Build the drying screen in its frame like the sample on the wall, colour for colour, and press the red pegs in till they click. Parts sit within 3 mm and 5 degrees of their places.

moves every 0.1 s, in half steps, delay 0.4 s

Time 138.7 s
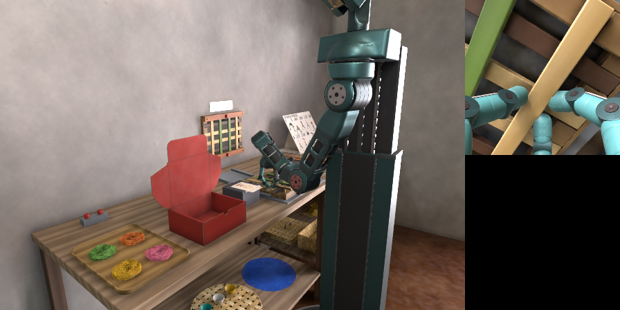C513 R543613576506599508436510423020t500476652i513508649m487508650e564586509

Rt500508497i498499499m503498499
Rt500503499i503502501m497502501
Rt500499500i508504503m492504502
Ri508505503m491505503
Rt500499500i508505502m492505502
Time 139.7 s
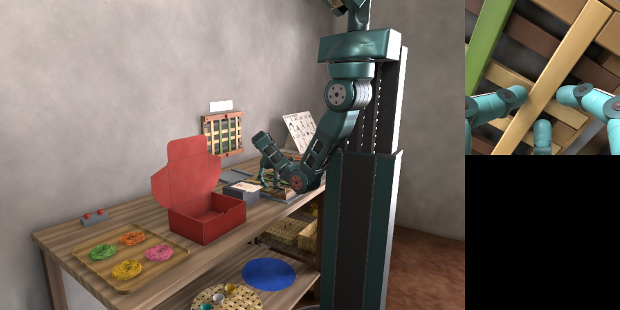C513 R543613576505599509436510424034t500475652i522513652m478513653e564586509

R500490500
R500480500
R493458505499500502500
R483438512t500498500i501501500m499501500
R459442531496498502500t500495500i504503500m495503500
R433460551493496502500t500495500
R413480566492494504500
R401492571492494504500
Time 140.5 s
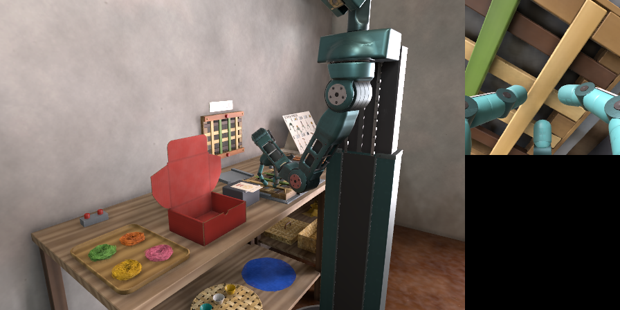C513 R542606577504600509436510423035t500474653i523513652m478513653e561583513

R407498566493494505500
R419500558496496505500
R444500540497498503500
R470500522
R488502508500498503500
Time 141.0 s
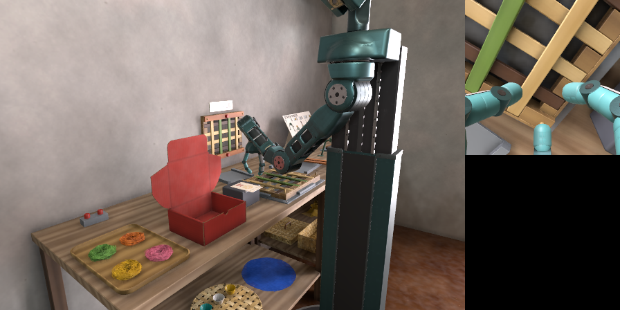C513 R524599590502600503439504421045t500469653i527515653m473516653e549569526

hold
hold
hold
hold
B498500500
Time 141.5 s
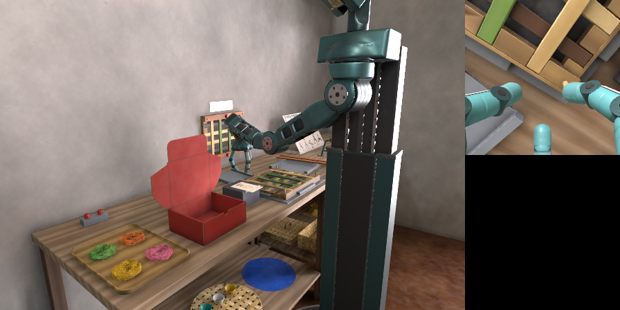C513 R511599599500600499441500419045t500469653i527515653m473516653e541555534

B494500499
B487500498
B478500497
B470500496
B462500495
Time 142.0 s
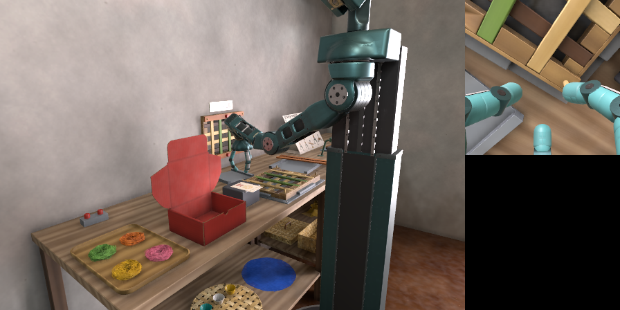C513 R511599599500600500441500419045t500469653i527516653m473516653e541555534

B456500494
B450500493
B444500492
B439501491
B435501491
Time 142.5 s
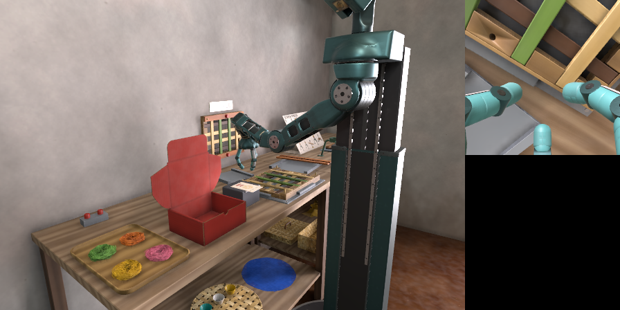C513 R520599609500600500440500420045t500469653i527516653m473516653e550556545

B432501492
B430500493
R500498500 B429501492
B428501490
B429501491
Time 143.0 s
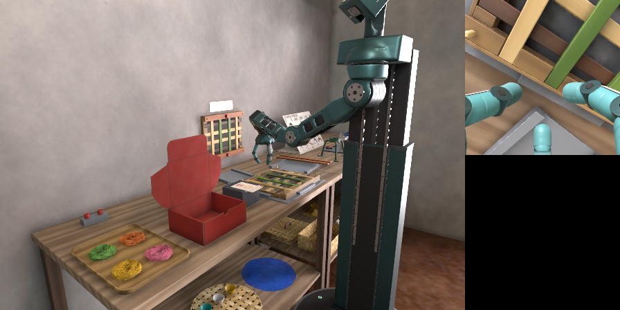C513 R547599638500600500438500422045t500469653i527516653m473516653e577556575

B430500493
B433500492
B436501491
B440501491
B445500494
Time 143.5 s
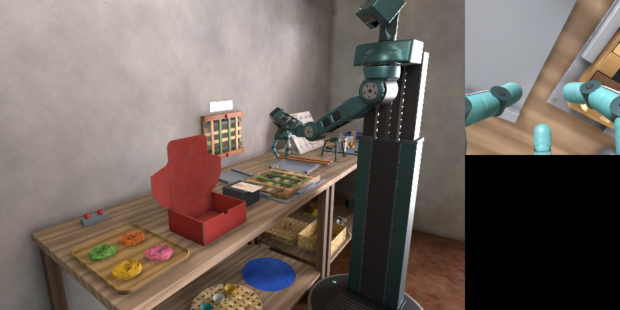C513 R574599666500600500435500424045t500469653i527516653m473516653e599555600

B451500495
B457500494
B464500494
B472500496
B480500497
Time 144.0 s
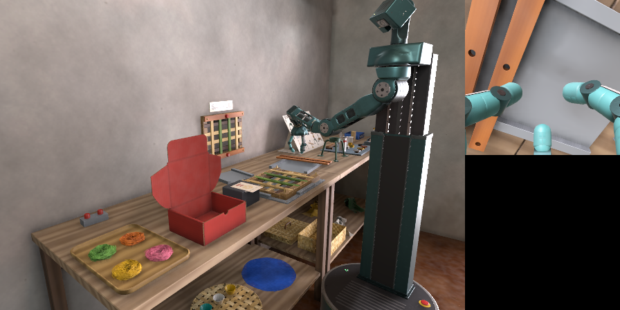C513 R601599692500600500433500425045t500469653i527516653m473516653e624555625

B488500498
B495500501
B499500512
B501500529
R498500499 B501500541
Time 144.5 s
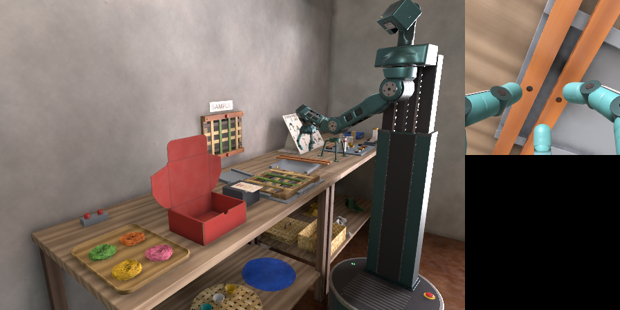C513 R616599707500600500432500427045t500469653i527516653m473516653e639555639

R498500499 B500500540
B499500526
hold
R503500503
hold
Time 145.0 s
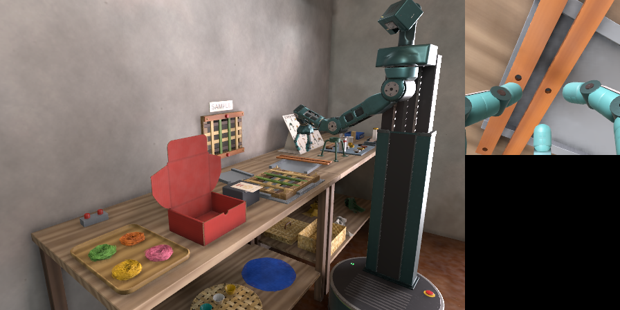C513 R607599700500600500439500421045t500469653i527516653m473516653e634555634

hold
hold
hold
R502516504
R505534509
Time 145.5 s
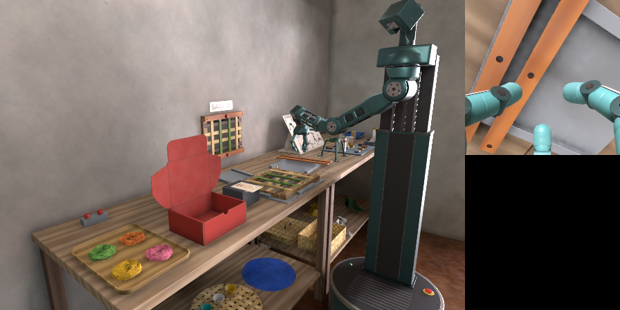C513 R604599698500600500441500419045t500469653i527516653m473516653e633555633

R505546509
R502552507
R502550504
R502542501
R500530500
